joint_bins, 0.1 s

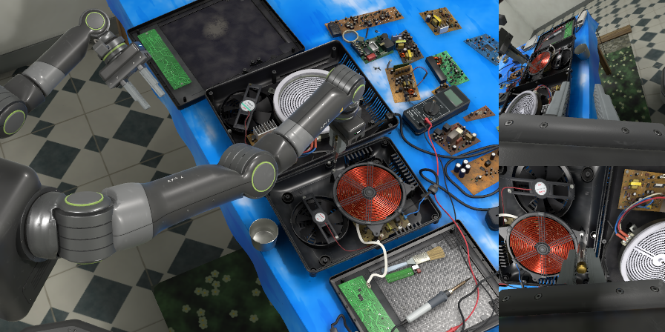R joints 55 39 30 27 -93 -166, 636 -531 161, -1 0 -100, 57 82 -1, 14. L joints 56 -7 44 65 -100 55, 575 -108 223, -38 -80 -46, -60 59 -54, 35. Torso joints 694. Camera -436 -741 1699, 51 20 -83, 34 -94 -2

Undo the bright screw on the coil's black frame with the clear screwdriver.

128 128 130 128 127 128 0 128 128 128 128 128 128 81 128
